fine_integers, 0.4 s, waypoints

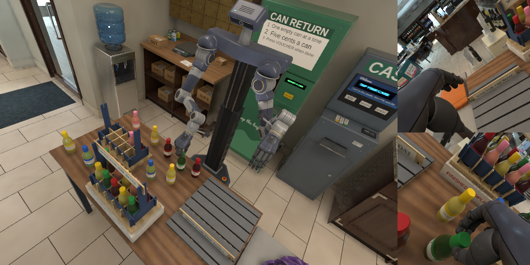R 503 39 130, 0 0 -100, 100 1 0, 20, tips 15 27 124, 24 61 126, 6 62 126, -10 40 62, -21 39 56. L 424 411 347, 24 1 -97, -97 -4 -24, 96, tips 15 12 123, 21 -106 124, 4 -106 125, -13 -107 122, -28 -104 102. Base. Camera 1110 487 1013, -63 -38 -67, -63 76 15
50324,3949,12987,22081,22306,-6,1959,1548,2710,12422,2413,6134,12562,616,6204,12557,-960,4022,6181,-2075,3908,5620,42360,41075,34690,-21302,20497,-2525,9600,1505,1199,12309,2110,-10567,12423,398,-10620,12530,-1254,-10689,12155,-2813,-10437,10222,0,0,0

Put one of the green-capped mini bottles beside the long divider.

50324,3949,13987,22082,22309,-7,478,1707,4284,12034,2268,5284,12290,597,5362,12258,-955,4025,5777,-2057,3965,5293,42291,41002,34726,-21283,20487,-2436,9600,1501,1195,12310,2112,-10563,12425,398,-10616,12531,-1257,-10692,12153,-2815,-10435,10223,24,38,1
